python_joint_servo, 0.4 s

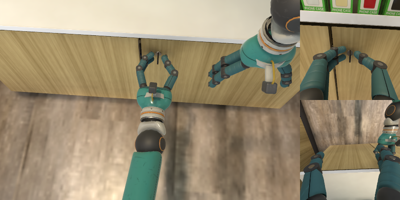R joints 116 37 -67 98 80 -96 -5, 506 22 583, 0 0 -100, 0 100 0, 126, tips 0 -75 146, 12 74 147, -12 74 147. L joints 36 5 3 85 28 13 63, 630 215 423, 100 -1 0, -1 -100 0, 19, tips 0 18 145, 12 -18 146, -12 -18 146. Torso joints 154. Camera 213 200 1161, 37 3 -93, 7 -100 -1
right.servo_j([2.017, 0.647, -1.166, 1.719, 1.389, -1.684, -0.081])
right.gripper.move(0.126)
right.move_thumb(0.000, -0.075, 0.146)
right.move_index(0.012, 0.074, 0.147)
right.move_middle(-0.012, 0.074, 0.147)
left.servo_j([0.631, 0.095, 0.058, 1.480, 0.495, 0.225, 1.108])
left.gripper.move(0.019)
left.move_thumb(0.000, 0.018, 0.145)
left.move_index(0.012, -0.018, 0.146)
left.move_middle(-0.012, -0.018, 0.146)
torso.move(0.154)

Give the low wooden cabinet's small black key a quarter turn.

left.servo_j([0.630, 0.093, 0.056, 1.479, 0.494, 0.229, 1.107])
left.gripper.move(0.007)
left.move_thumb(0.000, 0.011, 0.145)
left.move_index(0.012, -0.012, 0.147)
left.move_middle(-0.012, -0.012, 0.147)
